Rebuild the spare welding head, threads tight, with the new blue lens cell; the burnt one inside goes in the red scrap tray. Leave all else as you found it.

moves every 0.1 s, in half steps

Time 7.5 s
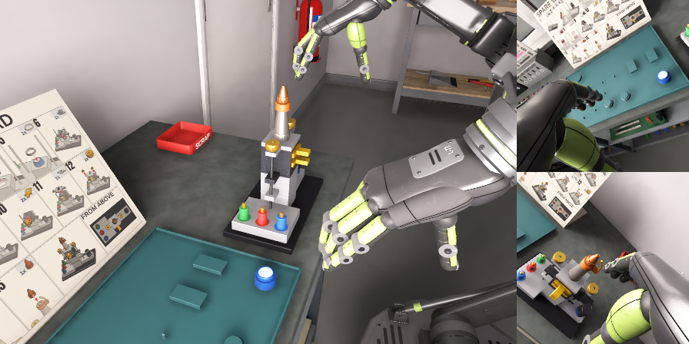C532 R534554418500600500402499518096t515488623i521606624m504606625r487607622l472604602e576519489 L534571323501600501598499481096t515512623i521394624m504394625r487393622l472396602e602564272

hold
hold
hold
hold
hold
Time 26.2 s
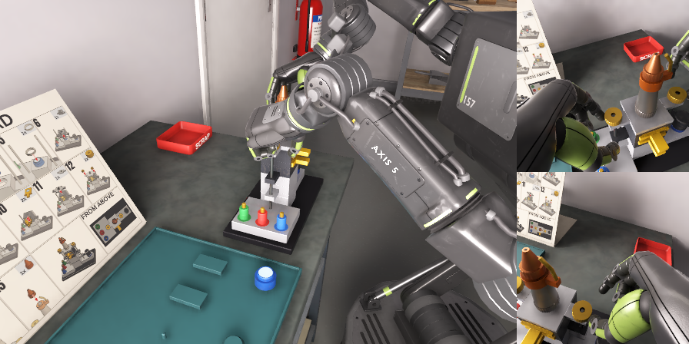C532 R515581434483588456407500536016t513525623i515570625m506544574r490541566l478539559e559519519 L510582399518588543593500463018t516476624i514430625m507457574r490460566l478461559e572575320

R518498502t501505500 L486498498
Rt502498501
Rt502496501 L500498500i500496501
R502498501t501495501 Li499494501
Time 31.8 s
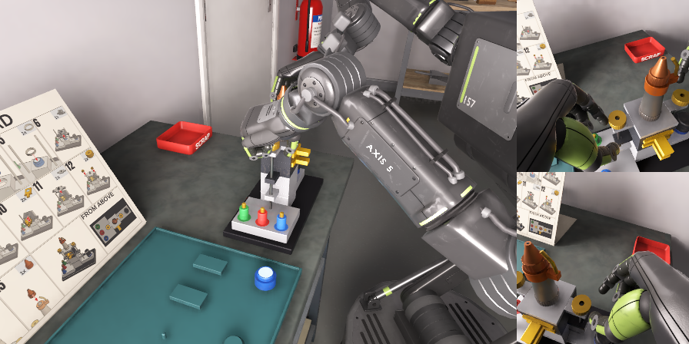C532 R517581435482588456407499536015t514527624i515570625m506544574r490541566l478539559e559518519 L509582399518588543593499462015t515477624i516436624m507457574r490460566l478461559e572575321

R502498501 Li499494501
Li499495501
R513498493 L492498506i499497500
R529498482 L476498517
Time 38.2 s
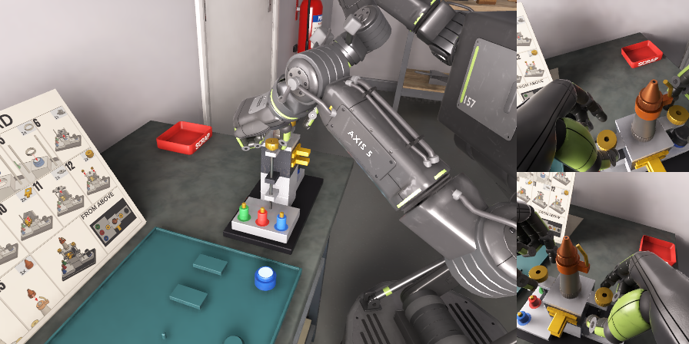C532 R520580426482588456407499537022t515523625i514577626m506544574r490541566l478539559e555516511 L506582408518588543593499462025t513483625i515430625m507456574r490460566l478461559e567574327

R507500477i502489499 L499498523t506491500
R503498484i501489498 L503496518t505490500
R490498493i501489498 L515498507t502491499
R478498503i500491498 L528498496t500494499
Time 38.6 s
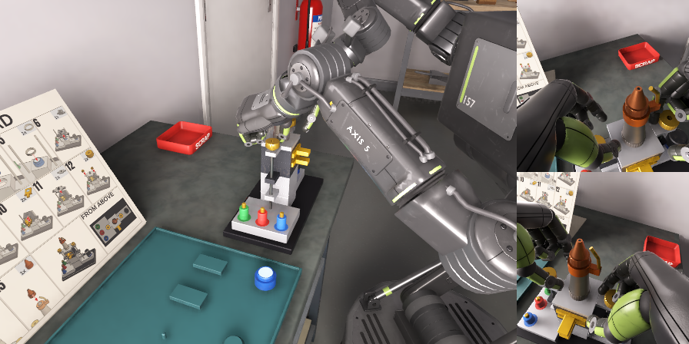C532 R519580423483588456407500536017t515523625i516566624m506543574r490541566l478539559e554515507 L508582410518588543593500462015t519473624i515430625m507456574r490460566l478461559e566574328

R467498517i500496500 L539498483t498500500
R471496524i499503501 L533496477t497503500
R489498522i499505501 L515498478t497504500
R502498520i499505501 L502498482
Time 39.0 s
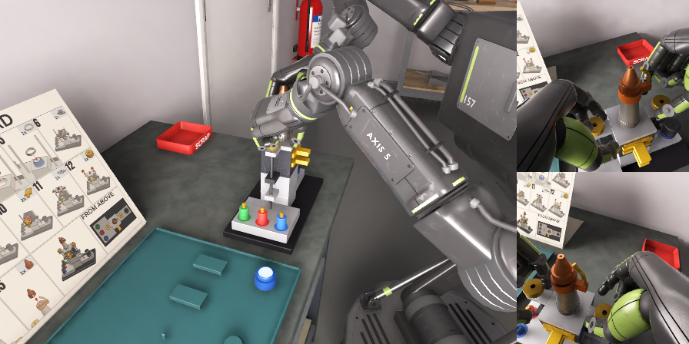C532 R514580427483588456407500536019t517522625i515568625m506544574r490541566l478539559e555517512 L512581406518588543593500462019t516476624i516427626m507456574r490460566l478461559e570575324

R506498521 L494500479
R508498521t497503499 L493500475
R505498523t496506499 L498498474i499506499
R502498521t496508498 L502498475i499509499
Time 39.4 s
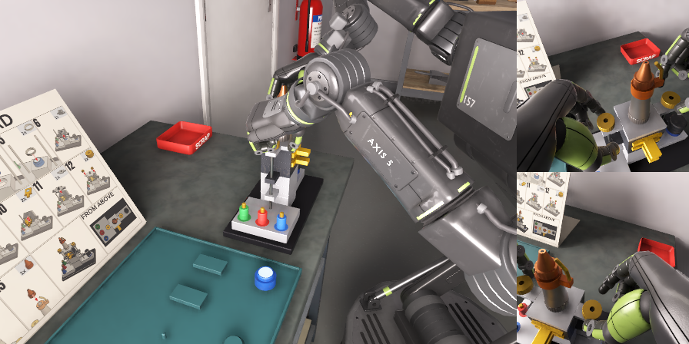C532 R515580432483588456407500536025t516517625i515570626m506544574r490541566l478539559e557518516 L511581402518588543593500462022t515476624i515422626m507456574r490460566l478461559e571575322

R497496522t496510498 L505500477i500512498
R503496518t498510498 L501500484i501513498
R513496511t500509499e510494507 L490498493i501513498
R528498496t502504500 L477496505i501510499
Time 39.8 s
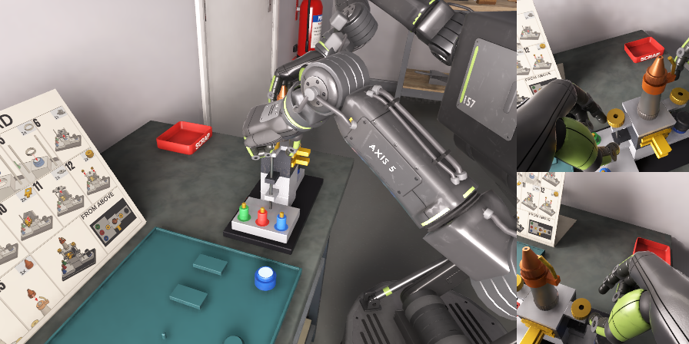C532 R517580435482588456407499536015t513527623i515570626m506544574r490541566l478539559e559518519 L509582399518588543593499462016t515477624i515434624m507457574r490460566l478461559e572575321

R539498483t502498501 L467496517i501503500
R533498477t502496501 L472498523i500496501
R514498477 L489500522i500494501
R500498479 L502498520
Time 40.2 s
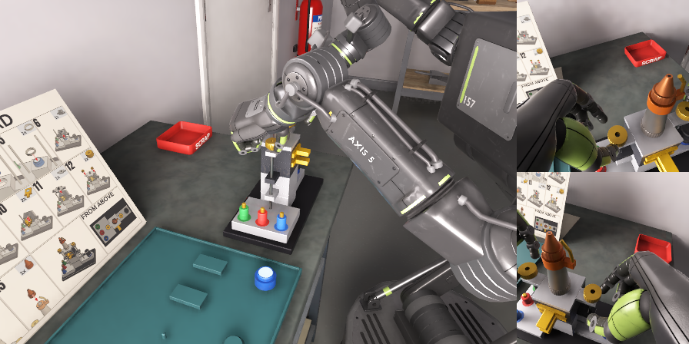C532 R521580430482588457407499537018t515524624i514572626m506544574r490541566l478539559e558516515 L505582404518588543593499462019t513478624i515432625m507456574r490460566l478461559e568574326

R497498478t500499500 L508498519
R497498476t500499500i501497499 L510498522
R499500477i502494499 L507500523t505495500
R503500476i502492499 L503498524t506493500
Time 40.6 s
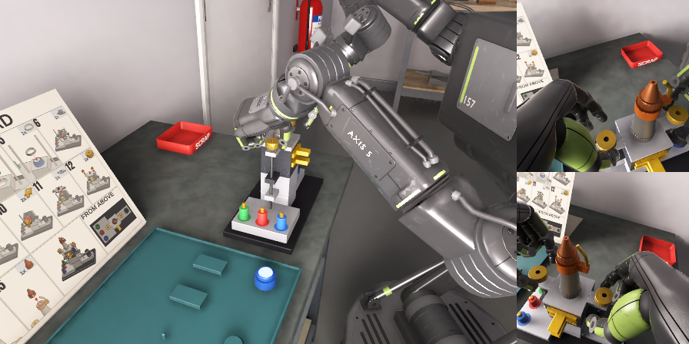C532 R520580426482588457407499537021t515524624i514576626m506544574r490541566l478539559e555515511 L506582408518588543593499462025t513483625i515430625m507456574r490460566l478461559e567574327

R507498477i502490499 L499498523t506491500
R504498482i501489498 L503496516t504490499
R490498493i501489498 L515496507t501490499
R478498503i500492498 L528498496
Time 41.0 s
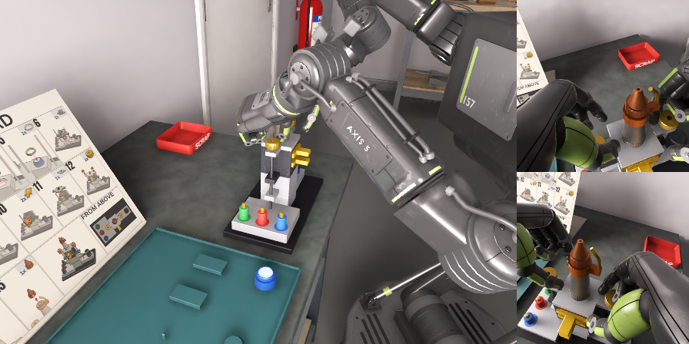C532 R519580423483588456407500536017t515523624i516566624m506543574r490541566l478539559e554515507 L507581410518588543593500462015t518473624i515430625m507456574r490460566l478461559e566574329

R467498519i500497500 L539498483t498501500
R471498524i499503501 L533498475t497504500
R489498522i499505501 L515498478
R503498518e510498516 L502498482
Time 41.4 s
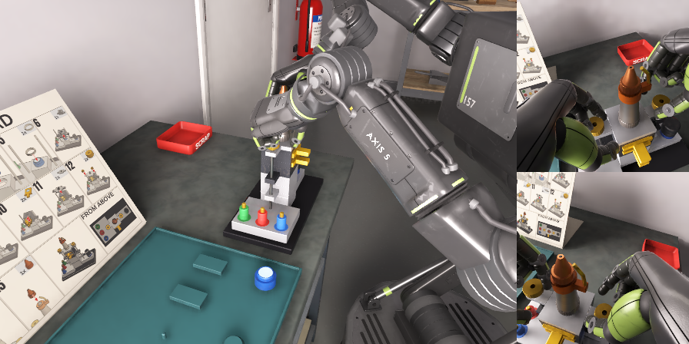C532 R514580427483588456407500536020t517521625i515569625m506543574r490541566l478539559e555517512 L513581406518588543593500462019t515476624i516428626m507456574r490460566l478461559e570576324

R509498519 L494498479
R508498521 L493498475t500501500
R505496523t496505499 L496498473i499506499
R501496523t496507499 L500500475i499509499
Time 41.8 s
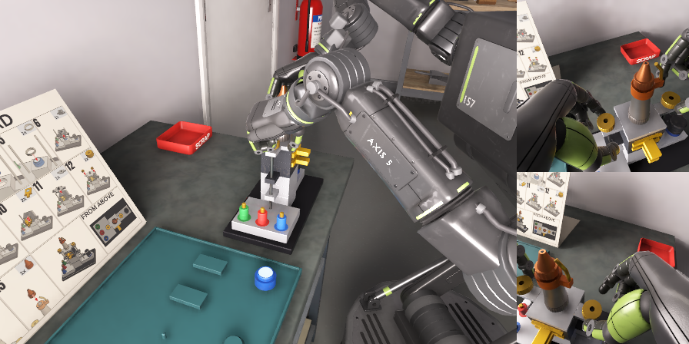C532 R515580432483588456407500536025t516517625i515570625m506544574r490541566l478539559e557517516 L511581402518588543593500462022t515477624i515422626m507456574r490460566l478461559e571575322

R497498522t496509498 L505500477i499512498
R503498518t498510498 L502500482i500513498
R514496509t500509499 L490498493i501513498
R518498502t501505500 L488498498i501509499
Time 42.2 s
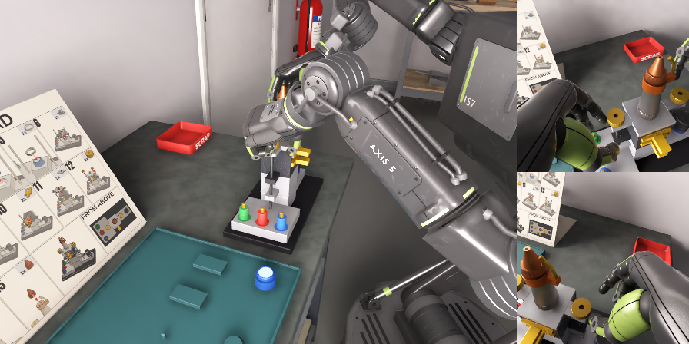C532 R517580435483588456407500536015t513527623i515570625m506544574r490541566l478539559e559518519 L509581399518588543593499462016t515477624i515435624m507457574r490460566l478461559e572575321

R513498500t502498501 L494498500i500501500
Rt502496501 Li500495501e499492497
Li500494501
hold
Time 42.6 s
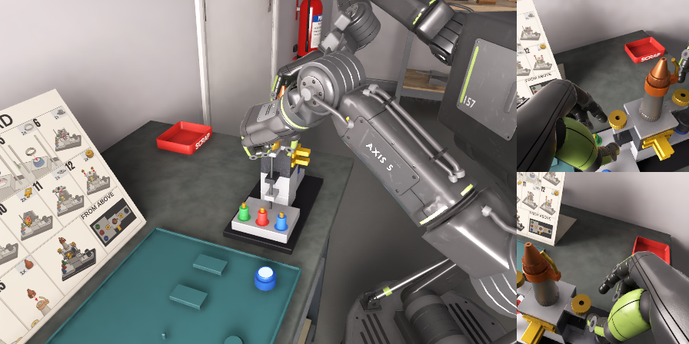C532 R517580435483588456407500536018t515524624i515570625m506544574r490541566l478539559e559518520 L509582399518588543593499462018t515477624i515431625m507456574r490460566l478461559e572574321

Rt500499500
R511498493 L492498506
R529498482 L476498517
R531498476 L473496525
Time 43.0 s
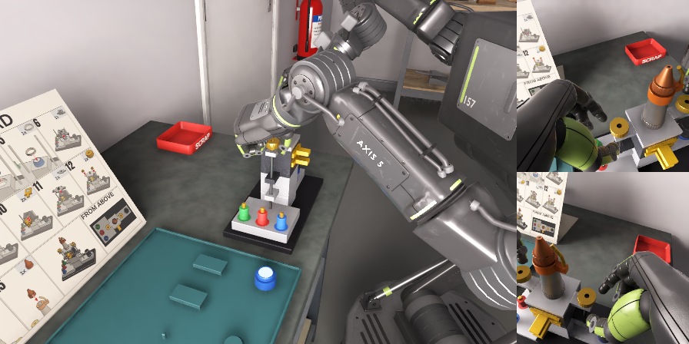C532 R521580432482588456407499536018t515524624i515570625m506543574r490541566l478539559e559517518 L505582402518588543593499462018t515477624i515430625m507456574r490460566l478461559e570574323

R515498480 L489496522
R500498481 L505498518
R497498478 L510498520
R498500474e489490474 L510498522t503497500
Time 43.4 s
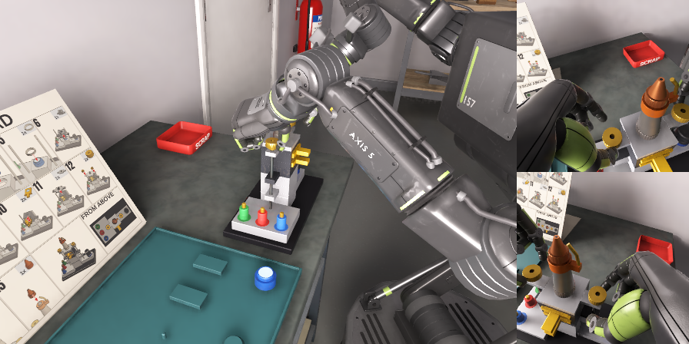C532 R521580428482588457407499537021t515524624i514576625m506543574r490541566l478539559e556516513 L505581405518588543593499462023t512481624i515430625m507456574r490460566l478461559e568573326

R499500477i502495500 L505498523
R503498478i502492500 L503498522t505493500
R507500477i502490499 L499498523t505491500
R504500482i501489499 L503498518t504490499
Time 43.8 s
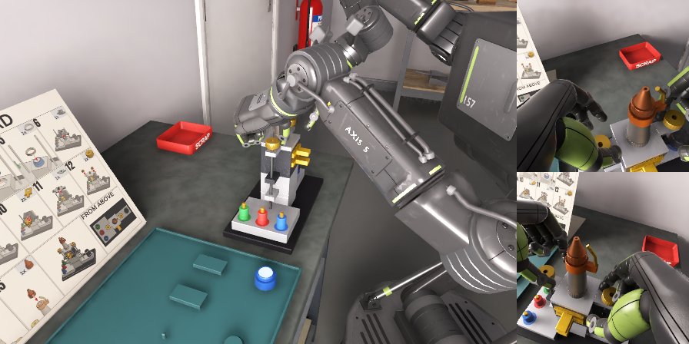C532 R520580424482588456407499536019t515523624i516572626m506543574r490541566l478539559e554514508 L506581410518588543593499462021t517479625i515430625m507456574r490460566l478461559e566573328

R490500493i500491499 L514498509t502491499
R475498505 L528498496t500493499
R465496518i499499500 L539498483t498499500
R471496524i499503500 L533498477t497503500
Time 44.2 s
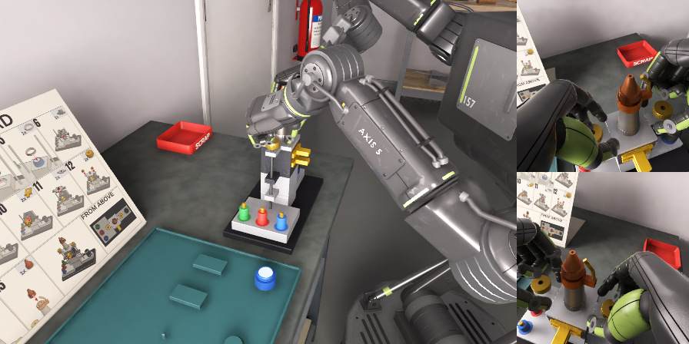C532 R515580426483588456407500536016t515524624i516566625m506543574r490541566l478539559e554516509 L512581408518588543593500462014t517472624i515430625m507456574r490460566l478461559e568575326

R491498522i499504500 L515498478t498505500
R504498520i500504500 L502498480
R506498521 L494498479t499502500
R506498521 L493498475
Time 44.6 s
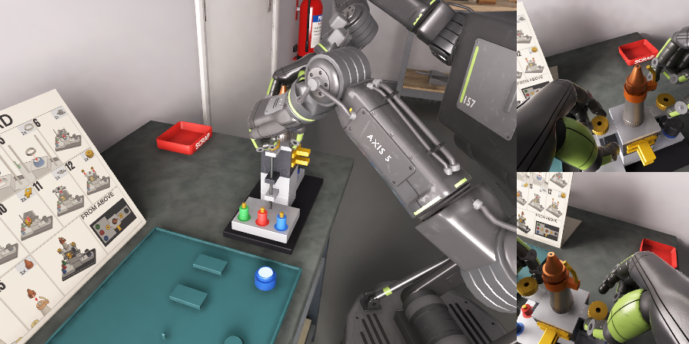C532 R515580430483588456407500536024t516518625i515570625m506544574r490541566l478539559e556517514 L511581405518588543593500462022t515477624i515424626m507456574r490460566l478461559e570575323

R504498520t498506499 L497498476i499506499
R502498520t498508499 L503500478i500509499
R498498520t499509499 L507500479i500511499
R503498516t501509499 L502500486i501511499
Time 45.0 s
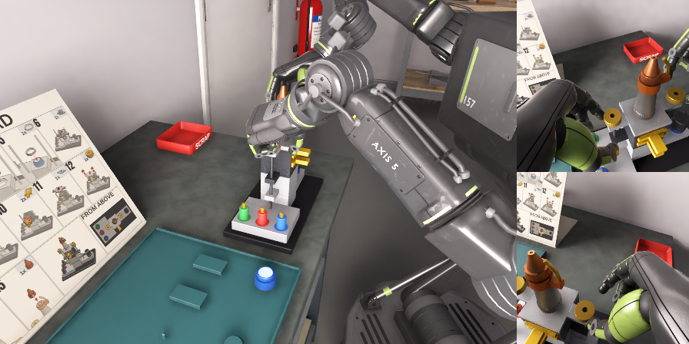C532 R515580434483588456407500536019t513523624i515570625m506544574r490541566l478539559e558518518 L511581399518588543593500463020t515477624i514428626m507457574r490460566l478461559e572575320

R514498509t502507499 L491500495i501510498
R519498493e499488489 L484498510i501507499
R516498476t501498500 L487496527i501502500
R510498468t501496501 L494498532i500497501
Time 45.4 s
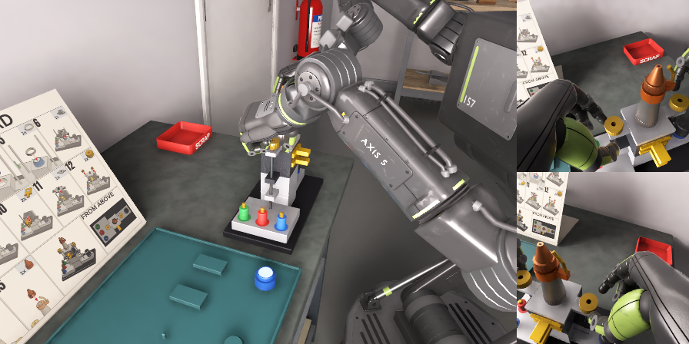C532 R518580431482588456407499536015t515527624i515570625m506544574r490541566l478539559e558517517 L508581403518588543593499462017t515477624i515434625m507457574r490460566l478461559e570574323

R501498477 L502500521i500496500
R499498489 L505498510i500496500
R501498496t500499500
R503498499
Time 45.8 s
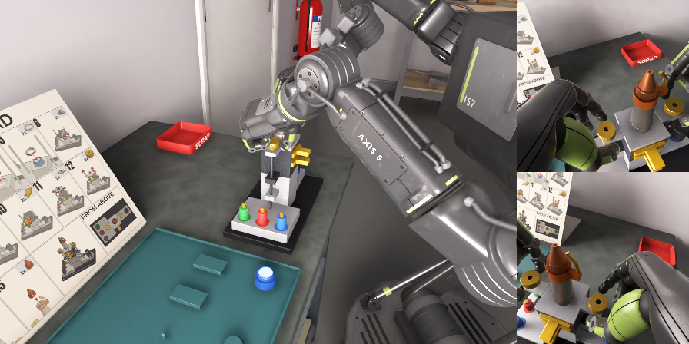C532 R518580429482588456407499536019t515523624i515570625m506544574r490541566l478539559e556516514 L508581405518588543593500462019t515477624i515429625m507456574r490460566l478461559e569574324

L502498501
hold
Rt500511500i500489500 L500498500t500489500i500510500
Rt500504500i500498500
R502496501t501508498i501493498m500500498r500500498l501500499 L500496500t500493500i500508500
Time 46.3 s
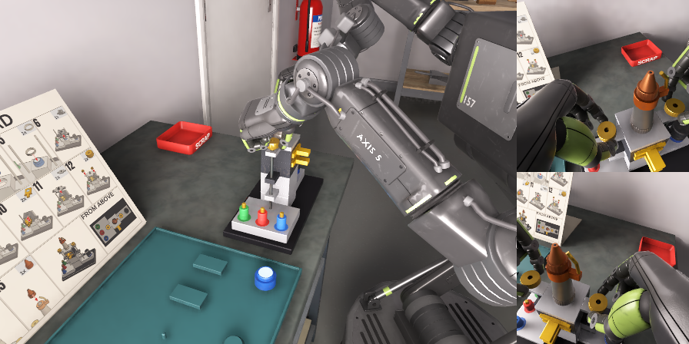C532 R518580429483588456407500536012t515528625i515567626m506543574r490541566l478539559e556516513 L508581405518588543593499462011t515472625i515435626m507456574r490460566l478461559e569574325

Rt500503499i500496499m500500499r500499500l501500500 Lt501497499i501502499m500500499r500500499
Rt501508498i501490498m500500498r500500499l501500499 Lt501491497i501507497m500500497r500500497l501499498
Rt501513497i502486497m500500497r500500497l500500497 Lt501486496i502511496
Rt501514496i502485496 Lt501486496m500500497r500500497l501499497
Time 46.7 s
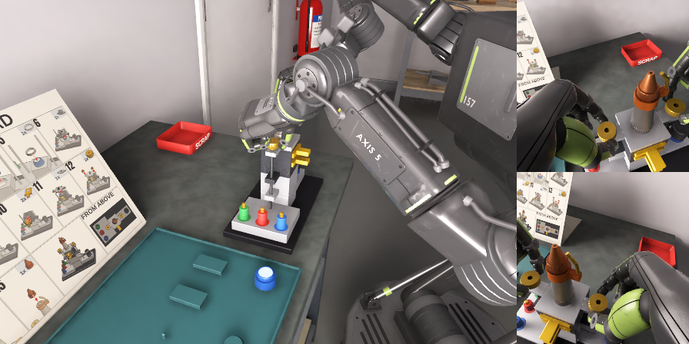C532 R518580429483588456407500536010t515529624i516564625m506544571r490541563l479539557e556516514 L508581405518588543593499462010t515471624i515436625m507456572r490459564l479460558e569574325

Rm500500497r500500497 Lt501485496i502512497m500500497r500500497
Ri501487496m500500497r500500497l501501498 L500496500m500500497l500500498
R502496501m500500497l501501498 L500494500m500500497r499500497l500500498
R502494501m500500497r500500497l501501498 L502492501m500500497l500500498
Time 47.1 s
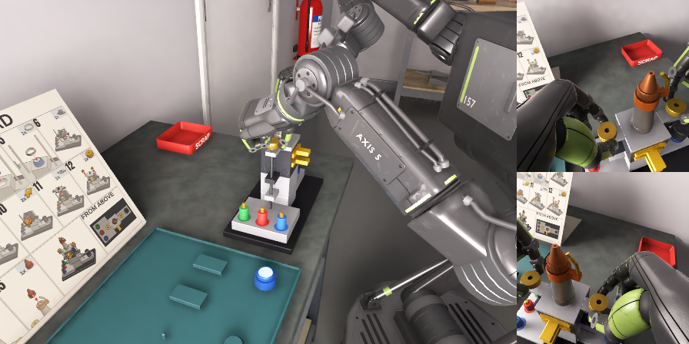C532 R518580429483588456407500536010t515529624i515564625m506544568r490541560l479540554e556516514 L508581405518588543593499462010t515471624i516436625m507456568r490460561l479460555e569574325

R501492498m500500497r500501497l500500498 L502490501m500500497r500500497l500500498
R501492498
Rm500500497r500501498l500500498 L500490500m500500497r500499497l500499498
R504496501
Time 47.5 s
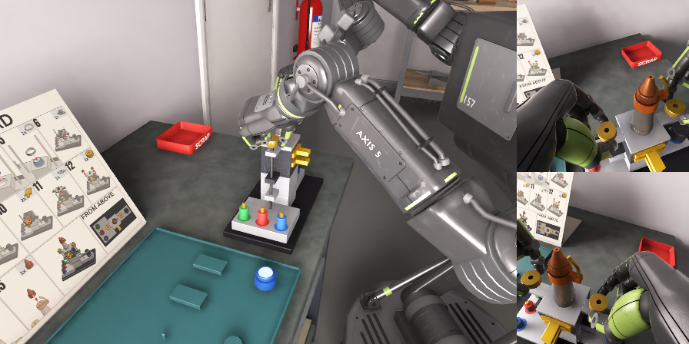C532 R517579429483588456407500536010t515529624i515564625m507544564r490541557l479540552e557515514 L508580405518588543593500462010t514471624i516436625m507456565r490459558l478459553e568574325

L502498501
Rm500501499r499501499l500501499 Lm500499498r500499499l500499499
R500490500 L502490501
R499474502 L503472499500496500500
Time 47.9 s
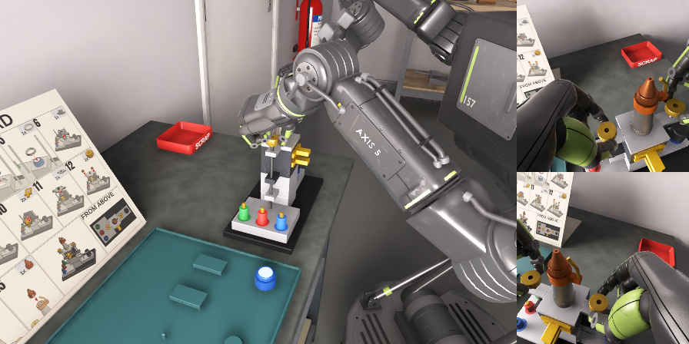C532 R517578429483588456407500536010t515529624i515564625m507545563r490542556l478541551e557515514 L508579405518588543593499463011t514471624i516436625m507455563r490458556l478458552e568573325

R495464517500496500500 L512464487500486500500t502485495r500499499l500500499
R483466541500490500500 L528472465500474500500
R471478564500486500500 L542488448500466500500
R461488582500484500500e552540581 L546508441500464500500
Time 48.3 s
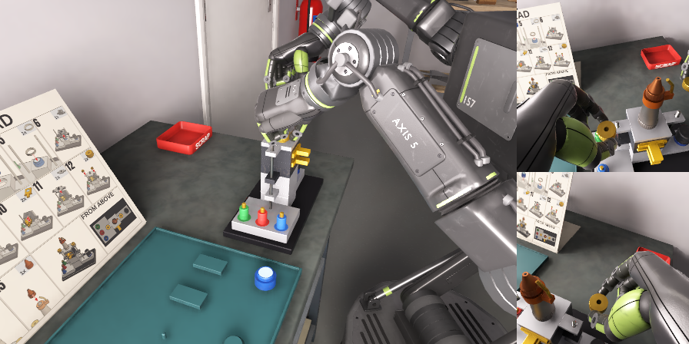C532 R512572439486588455404500529010t515529624i515564625m507545563r490542556l478541551e563518524 L513575397508588546598500482010t515470624i516435625m507455562r490457556l478458551e572572319

R457498589500482500500e553548578 L543528442500464500500t503487497i502514496
R454502590500482500500e550552568 L540544448500464500500
R454512590502482501500e544550554 L535556456498462499500
R458524587501482503500e539548544 L529564463499462497500
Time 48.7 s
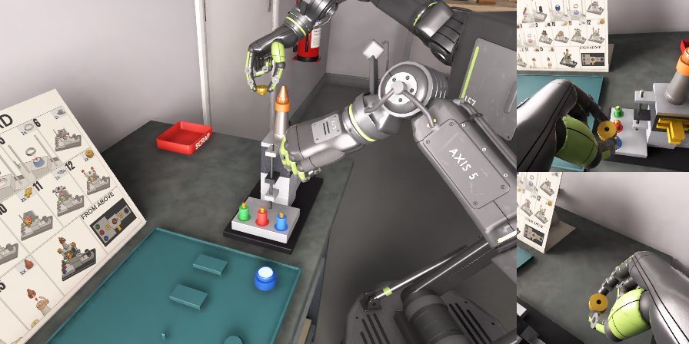C532 R503574459492589454401500516010t515529624i515564625m507545563r490542556l478541551e574528539 L521585386495588547599500511010t516470624i516435625m507455562r490457556l478458551e584576308

R462540580499484502500 L524570472500464500500
R465556571500484500500e519550525 L519574479500464500500
R471570560502482501500e512550516 L516576484500462500500e523534501
R476580549502482501500e503538509 L512576487500462500500
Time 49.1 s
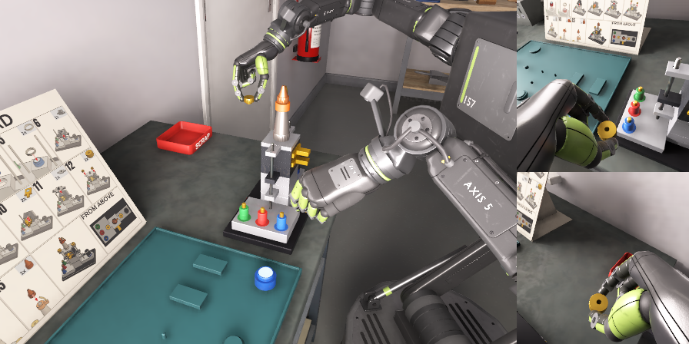C532 R495588473499589453400500503010t515529624i515564625m507545563r490542556l478541551e579539545 L524601382482588544593500538010t516470624i516435625m507455562r490457556l478458551e592584306

R482588536500482500500e497526503 L511576493500462500500
R488592525499484502500 L508576496500462500500
R493594517501484503500 L507572498498470499500
R497594510500484500500 L504564499498480499500
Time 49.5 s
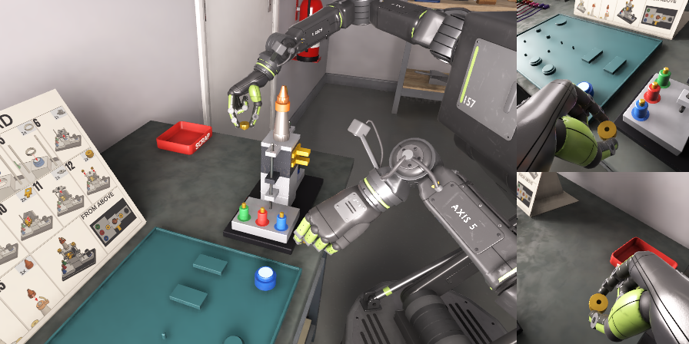C532 R493608478504588454400500490010t515529624i515564625m507545563r490542556l478541551e577545544 L525617381472588538581500559010t516470624i516435625m507455562r490457556l478458551e594593311

R499582504500486500500e480536491 L503548499500490500500
R499562502 L501530498500496500500
R502540501 L501516496t500493498i500507498
R503524499 L503508499t499500500i500501500
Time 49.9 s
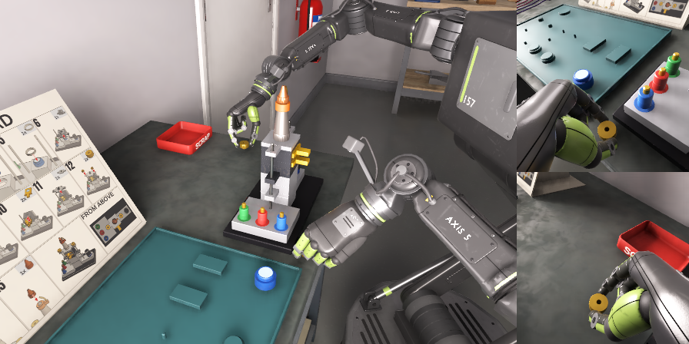C532 R492621479507588454401500486010t515529624i515564625m507545563r490542556l478541551e573550543 L524624381471588537579500562011t515471624i516435625m507455562r490457556l478458551e596597313

R503514497t501507498i501493498 Lt500502500i500498500
R503506499t499500500i500499500 Lt501504500i501496500
R503500499500498500500t500498500i500502500 Lt500508500i500492500m500501503r500501502l500501501
R501498498t500496500i500504500 Lt500508500i500492500m500501507r500502506l501503503
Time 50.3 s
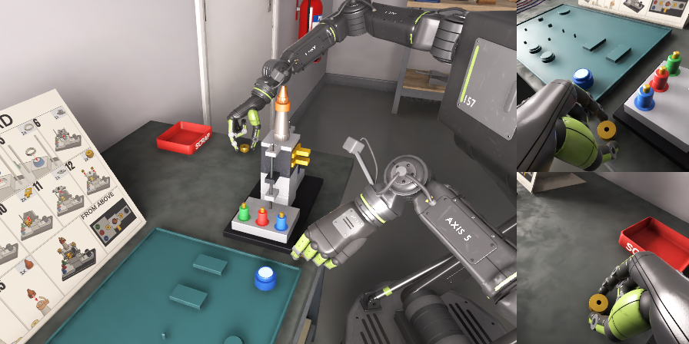C532 R492623479507588454401500485013t514527624i515566625m507545563r490542556l478541551e573551542 L524624381471588537579500562019t516477624i516429626m507456564r490458557l478459551e596597313

Rt501493500i500508500m500500502r500499502l500499501 Lt499505500i499496500m500502507r500502505l500501504
Rt501493500m500499506r500499504l501497503 L503498499m499501507l501501503
Rt500496500l500498505 Lm499500505r500500502l501500506
Rt500498500i500501500m500500506r500499506l500499503 Lr500500502
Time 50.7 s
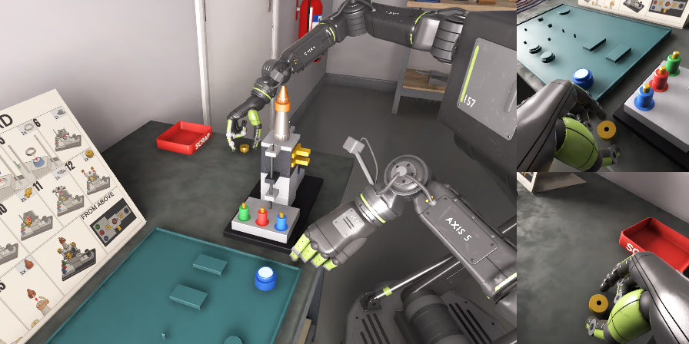C532 R492623479507588454401500485023t515521624i515573626m507544568r490541560l478539555e573551542 L524624381471588537579500561023t515480624i515427625m506457572r490460562l479461557e596597313

Rm500500506r500499505l500500502
Rr500499505l500501503 Lm500500502r500500502
Rr500500502 Lr500500502
Rr500500502l500501503
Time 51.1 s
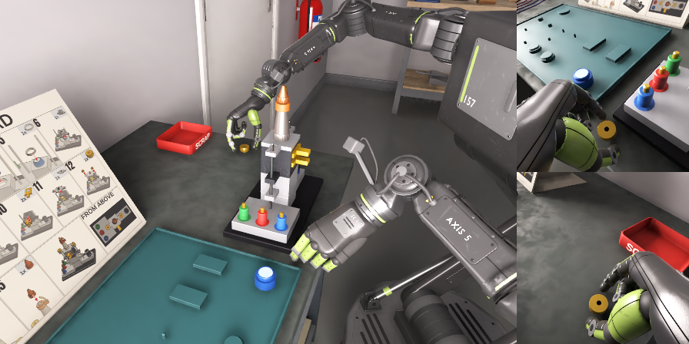C532 R492623479507588454401500485023t515520624i515573626m507544573r490540565l478540558e573551542 L524624381471588537579500561023t515480624i515427625m506457574r490460564l479461559e596597313

Lm500499500r500500502
Rl501500501
L501500496
Rm500500501l501499500
hold
Rl500499501
R503494499 L503496499t499499500
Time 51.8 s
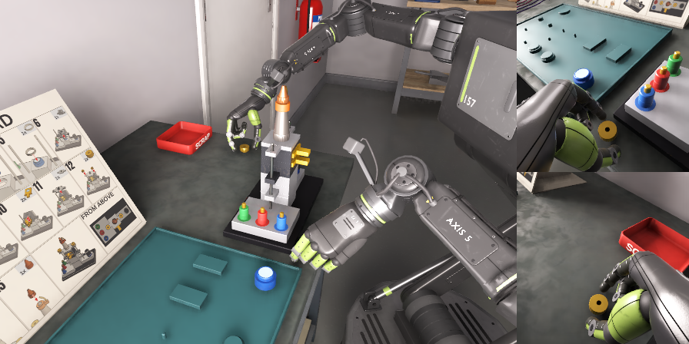C532 R492623479507588454401500485023t515520624i515573626m507544574r490540566l479539559e573551542 L524624381471588537579500561024t516480624i515427625m506456574r490460566l479461559e596597313

R503480499 L502482501
R503466499 L502466501
R503472499 L503472499
hold
